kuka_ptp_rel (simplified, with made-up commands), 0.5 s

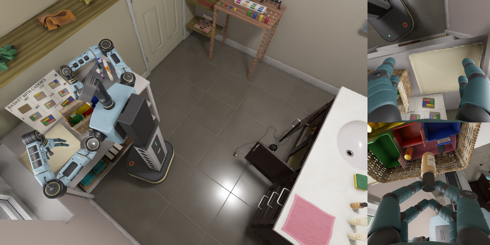R joints 112 41 -103 105 -46 82 9, 370 -73 1029, -37 30 -88, -64 -77 0, 17, tips 19 -16 130, 19 17 131, -19 6 127, -19 -6 127. L joints 133 87 -114 131 -77 100 105, 346 315 1022, 4 -3 -100, 50 87 0, 112, tips 19 66 131, 19 -66 131, -19 -66 131, -19 66 131. Torso joints 663. Base. Camera -588 424 2210, 17 -41 -90, -94 -33 -3

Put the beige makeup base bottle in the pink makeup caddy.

R: PTP_REL {A1 -5.53, A2 -5.77, A3 -3.20, A4 -2.21, A5 -4.12, A6 -4.03, A7 -5.97}
R: GRIP(2.1)
L: PTP_REL {A1 -0.03, A2 0.17, A3 -0.03, A4 0.14, A5 -0.11, A6 -0.02, A7 -0.02}
